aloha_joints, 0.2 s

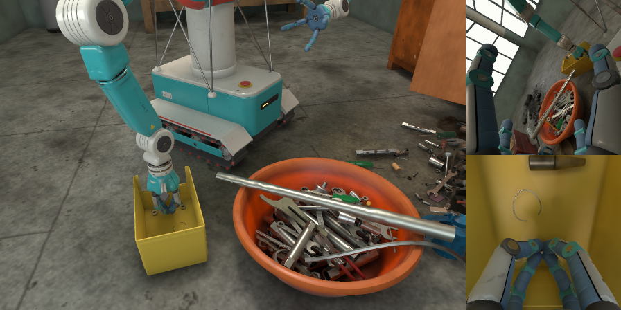R joints 33 63 -86 78 12 -21 -101, 214 -478 37, 4 -4 -100, -99 -11 -4, 4, tips 0 -10 122, 6 0 122, 0 7 121, -11 0 122. L joints 56 70 -84 123 12 28 97, 299 90 413, -8 -99 -7, -96 10 -25, 126, tips 0 73 123, 73 0 123, 0 -73 123, -73 0 123. Torso joints 5. Camera 758 -880 646, -51 65 -56, 80 60 -3
[0.975, 1.228, -1.474, 2.148, 0.204, 0.494, 1.687, 1.00, 0.000, 0.073, 0.123, 0.073, 0.000, 0.123, 0.000, -0.073, 0.123, -0.073, 0.000, 0.123, 0.568, 1.092, -1.503, 1.361, 0.214, -0.358, -1.760, 0.03, 0.000, -0.010, 0.122, 0.006, 0.000, 0.122, 0.000, 0.007, 0.121, -0.011, 0.000, 0.122, 0.005]

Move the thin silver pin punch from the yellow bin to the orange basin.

[0.974, 1.227, -1.474, 2.147, 0.204, 0.495, 1.687, 1.00, 0.000, 0.073, 0.123, 0.073, 0.000, 0.123, 0.000, -0.073, 0.123, -0.073, 0.000, 0.123, 0.563, 1.232, -1.491, 1.581, 0.204, -0.436, -1.742, 0.00, 0.000, -0.004, 0.119, -0.004, 0.001, 0.116, 0.000, -0.001, 0.117, -0.001, 0.001, 0.117, 0.005]
